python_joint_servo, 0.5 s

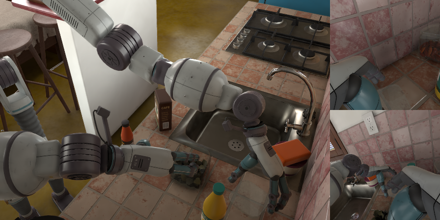R joints 48 9 -51 79 62 -44 35, 690 262 959, -28 72 -64, 93 37 1, 119, tips 22 -14 152, 30 130 153, 6 130 154. L joints 51 20 3 40 42 -56 -18, 881 419 818, 2 -33 -94, -100 -4 -1, 117, tips 21 10 153, 30 -125 155, 6 -130 154. Torso joints 568. Camera 1048 -81 1559, -54 50 -67, 68 73 0
right.servo_j([0.843, 0.162, -0.899, 1.374, 1.076, -0.775, 0.606])
right.gripper.move(0.119)
right.move_thumb(0.022, -0.014, 0.152)
right.move_index(0.030, 0.130, 0.153)
right.move_middle(0.006, 0.130, 0.154)
left.servo_j([0.885, 0.344, 0.049, 0.707, 0.726, -0.971, -0.319])
left.gripper.move(0.117)
left.move_thumb(0.021, 0.010, 0.153)
left.move_index(0.030, -0.125, 0.155)
left.move_middle(0.006, -0.130, 0.154)
torso.move(0.568)

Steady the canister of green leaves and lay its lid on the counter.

right.servo_j([0.843, 0.161, -0.899, 1.372, 1.076, -0.775, 0.606])
right.move_index(0.030, 0.130, 0.154)
left.servo_j([0.870, 0.373, 0.039, 0.912, 0.691, -1.126, -0.183])
left.gripper.move(0.119)
left.move_thumb(0.021, 0.013, 0.152)
left.move_index(0.030, -0.130, 0.153)
left.move_middle(0.006, -0.131, 0.154)
